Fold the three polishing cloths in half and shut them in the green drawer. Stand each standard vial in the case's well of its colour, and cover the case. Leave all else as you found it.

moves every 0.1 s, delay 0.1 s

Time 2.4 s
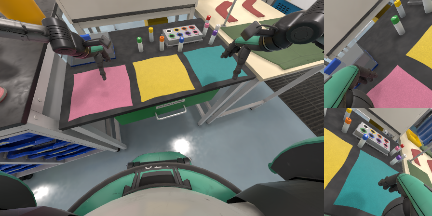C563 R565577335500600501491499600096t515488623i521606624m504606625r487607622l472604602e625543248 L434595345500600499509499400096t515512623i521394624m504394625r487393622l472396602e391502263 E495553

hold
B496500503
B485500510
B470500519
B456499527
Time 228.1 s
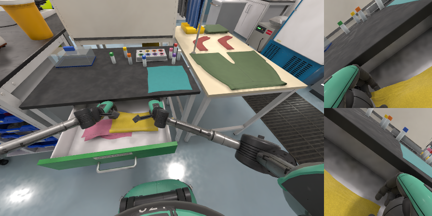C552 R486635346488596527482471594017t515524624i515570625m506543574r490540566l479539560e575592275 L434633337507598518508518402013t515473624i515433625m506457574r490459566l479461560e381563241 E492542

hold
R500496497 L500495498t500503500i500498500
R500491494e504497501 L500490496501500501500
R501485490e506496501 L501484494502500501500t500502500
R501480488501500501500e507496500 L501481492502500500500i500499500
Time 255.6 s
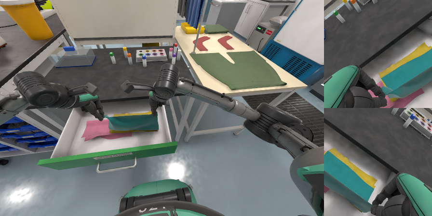C552 R492600316495597476482523596000t514542625i516554626m506545563r490543556l478542551e580573290 L437601309512597479508478403000t517460626i520448626m506455563r490457556l478458551e378563231 E492542

R501513489496500500500 L501513488496500500500
R501511490497500500500 L502512489497500500500
R502508492498500499500 L502509492498500500500
R501506494498500499500 L501507494498500500500
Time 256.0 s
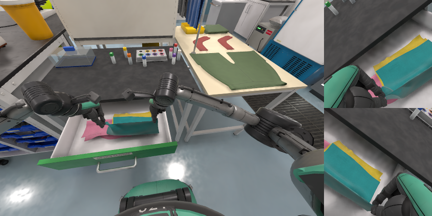C552 R492605312495596472482527595000t514542625i516554626m506545563r490543556l478542551e581575288 L438606304512596475508474404000t517460626i520448626m506455563r490457556l478458551e378563229 E492542

R501504497
hold
hold
hold
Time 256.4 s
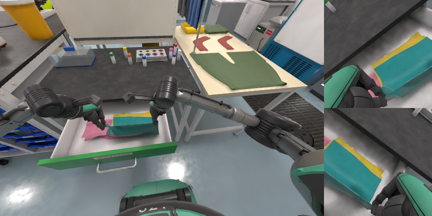C552 R492606311496595471482528594000t514542625i516554626m506545563r490543556l478542551e581575288 L438607303512596473508472404000t517460626i520448626m506455563r490457556l478458551e378563228 E492542

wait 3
R499500502 L499500503
R499500505501500501500 L499500506501500500500
R498501509502500501500 L499501510502500500500
R499502512502500500500 L499501512
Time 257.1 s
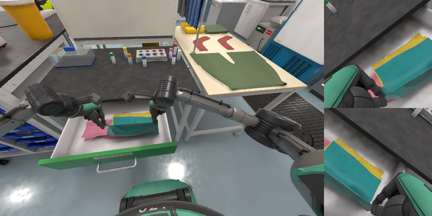C552 R492606314495596472482526595000t514542625i516554626m506545563r490543556l478542551e581575288 L437607307512596475508474404000t517460626i520448626m506455563r490457556l478458551e378564229 E492542

R498503514502500500500 L498502515502500500500
R497503515503500501500 L498504516503500500500
R497505515504500501500 L498505516504500500500
R498506514504500501500 L498505516504500500500
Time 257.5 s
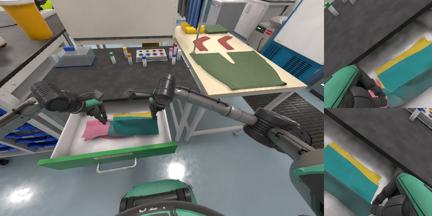C552 R491608319495597476482523596000t514542625i516554626m506545563r490543556l478542551e580575288 L437609312512597478508477403000t517460626i520448626m506455563r490457556l478458551e380567232 E492542

R498507514504500501500e500498501 L498507516504500500500
R498508513504500501500 L498508515504500500500
R499509513504500500500 L498510514504500501500
R499511512504500500500 L498511513504500501500
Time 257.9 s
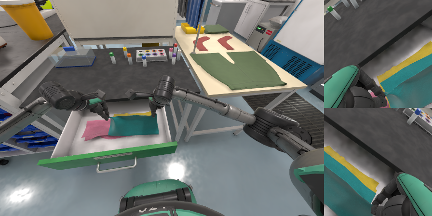C552 R490612326494598481481517597000t514542625i516554626m506545563r490543556l478542551e580575289 L435613320511598484508483402000t517460626i520448626m506455563r490457556l478458551e382570234 E492542

R499512511504500501500 L499512512504500500500
R499512510504500501500 L499512512504500500500
R499512510504500501500 L498512512504500501500
R498513509503500501500 L498512511504500501500
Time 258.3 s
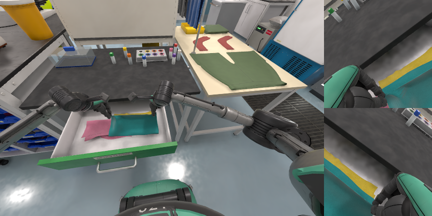C552 R489617331493599487481512597000t514542625i516554626m506545563r490543556l478542551e580576288 L435618325511599489508488401000t517460626i520448626m506455563r490457556l478458551e384572235 E492542

R498514509503500500500 L499513510
R499514508503500500500 L499514510503500500500
R499514508504500501500 L498515509504499500500
R499515507504500501500 L499515508504499501500e502503500
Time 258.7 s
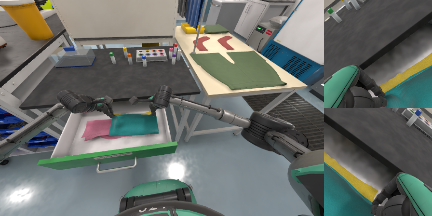C552 R489623335492599491481507598000t514542625i516554626m506545563r490543556l478542551e579578287 L434624329510599493508493401000t517460626i520448626m506455563r490457556l478458551e386575235 E492542

R499516505503501500500 L499515507503500501500
R499516505502501500500 L499515507503500500500
R500515504502500500500 L499515505502500500500
R500513503 L500513503
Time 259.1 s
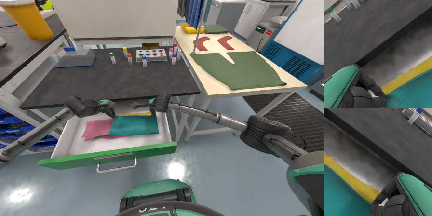C552 R488630337492600494481504598000t514542625i516554626m506545563r490543556l478542551e578580285 L434631332510599497508496400000t517460626i520448626m506455563r490457556l478458551e387577236 E492542

R500510502501500501500 L500510502
R500508501501500501500e500500500 L500508502501500500500
hold
R500501500 L500501500
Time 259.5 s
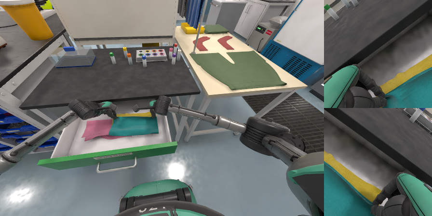C552 R488633337491600495481503598000t514542625i516554626m506545563r490543556l478542551e578581285 L434633333510599497508497400000t517460626i520448626m506455563r490457556l478458551e388578236 E492542

hold
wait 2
R500499501501500500500t502514495i503484494m500500501r500500501l500500501 L500499500501500501500t499483494i500516494m500500501
R500499501502500500500t501503498i501495498m500499505r500499502l500500503 L500499501502500501500t498495497i498505497m500501505r500502504l501501503
R500500501503500500500t500490499i498508499m500499509r500498505l501498507 L500499501503500501500t497507498i496492499m500501509r500504506l501502507
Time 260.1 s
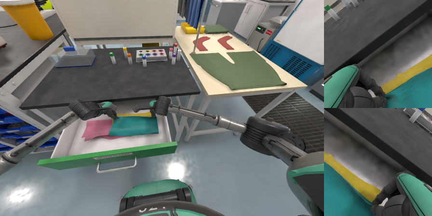C552 R488632338491600496481502598000t515541625i518554626m506545564r490543557l478542552e578581285 L434633333509600499508498400000t519461626i523448626m506456564r490457557l478459552e388578235 E492542

R500500501504500500500t500486499i497513499m500501508r500498508l501498504 L500499502504500500500t496511498i494484500m500499508r500502505l501502505
R500500502505500500500t501485500i498514499m500500506l500499503 L499499502505500500500t498513499i496484500m500500506r500500503
R500500502505500501500t500492500i499508500m500500502r500499505l500500502 L499500502505500501500t499509500i497491500m500500504r500500502l500500502
R500500502504500501500m500499501r500500502 L500500501504500501500t500503500m500500501r500500502
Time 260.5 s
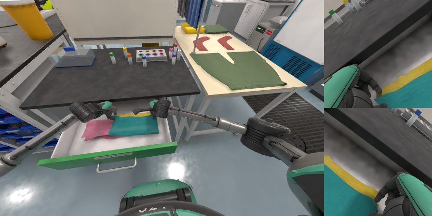C552 R488633339491600504481495598014t515527624i515567625m506544573r490540565l478540557e579581284 L433633334508600506508505400014t514473624i515433625m506456574r490460563l479460557e388579234 E492542

R500500501503501500500m500499501l500500502 L500500501503500501500m500500501r500500502
Rr500500501 Li500501500r500500502l500500501
Lm500501501r500500502
Rl501499501
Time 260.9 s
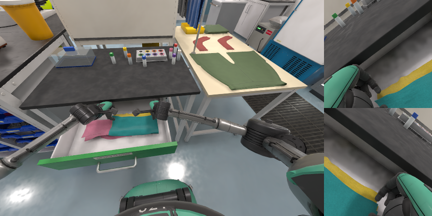C552 R488633339491599505482493598014t515527624i515567625m506543574r490540566l479539559e579582284 L433633335507599508508507401013t515473624i515434625m506457575r490460566l479461559e388579233 E492542

Ll501501501
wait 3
R500495499 L501495499
R500491498501499501500 L501489498501500500500
R501485496502499501500 L500482496502500500500
R501481495502500500500 L500479494502500500500
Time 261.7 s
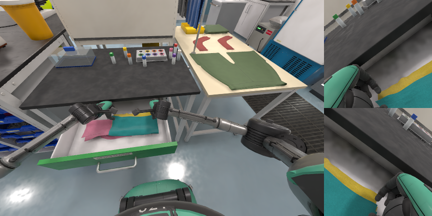C552 R488630339490599506481492598014t515527624i515567625m506543574r490540566l479539559e580581283 L434630334507599509508508401013t515473624i515434625m506457575r490460566l479461560e387578232 E492542

R502477495502500500500 L499475491503502500500
R502476495502500501500 L497474489503505500500
R504475495e508491504 L494474486503507499500
R505475495501500500500 L492475484502508499500
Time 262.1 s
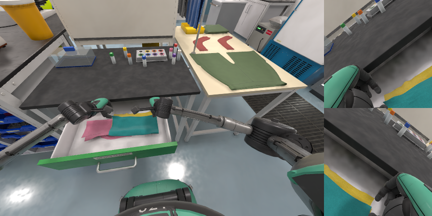C552 R489621337489599509481489598014t515527624i515567625m506543574r490540566l479539559e582579284 L433620330508599512504512401013t515473624i515434625m506457575r490460566l479461560e381571228 E492542

R507475495 L490479481502508500500
R509475496501500500500 L489482478502508500500t500498500i500503500
R510475497 L488486476503509499500t500496500i500505500
R510476497501500500500 L488490474503509499500t500496500
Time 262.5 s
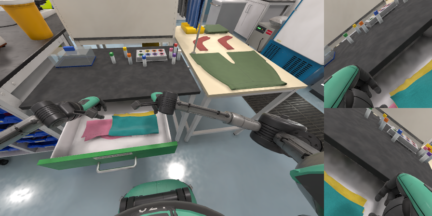C552 R493609335489599511481487597014t515527624i515567625m506543574r490540566l479539559e586575285 L428611321510598515491516402010t515471624i515436625m507457575r490460566l479461560e374555219 E492542

R511477497 L487493474502508499500t500496500i501505500
R512477498501500499500 L487494473501508500500t500496500i501505500
R514478500 L486494473502508500500i501505500
R515478502e512486500 L487495473502508499500t500496500i500505500
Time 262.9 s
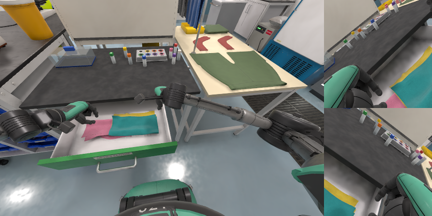C552 R497601334490599512481486597014t515527624i515567625m506543574r490540566l479539559e590572285 L423608311512598517481519404003t515467624i516441626m506457575r490460566l479461560e372532211 E492542

R516479502 L487496473502507499500t500496500i500505500
R517480503500500499500 L487497472502507499500t500496500i500505500
R518482503 L487499472501507499500t500496500i501505500
R519482505 L488499472501507499500t500496500
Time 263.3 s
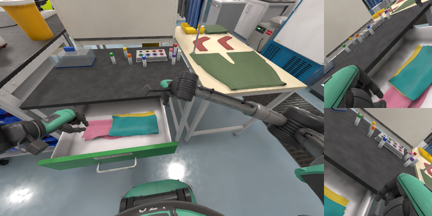C552 R504592335491599513481486597014t515527624i515567625m506543574r490540566l479539559e596567284 L417607300515597519472523407000t515463624i516447626m506457575r490460566l479461560e375517205 E492542

R519483505500500499500 L488500472502508499500t500496500
R519483505 L488501471503508499500t500495500
R520483505 L487502471502507499500t500495499i500504499m500500499r500500499l500500499
R520484506500500499500 L488502472502507499500t500495498m500500497r500499498l500500498
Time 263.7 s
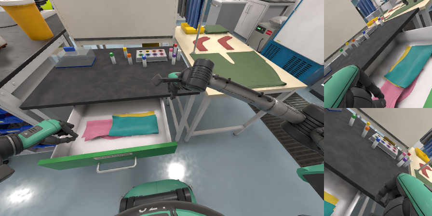C552 R512585337491599513481486597014t515527624i515567625m506543574r490540566l479539559e601562282 L413607288519596521462527411000t515461625i517449626m506457575r490460566l479461560e379510198 E492542

R520485506 L488502472502507499500r500500497
R520485507 L489503472502508499500i501505498m500500497r500500497l500499498
R520485507500500499500 L490504471502508498500m500500497r500500497l500499498e506489499
R520485508500501498500 L493506471502508498500r500499498
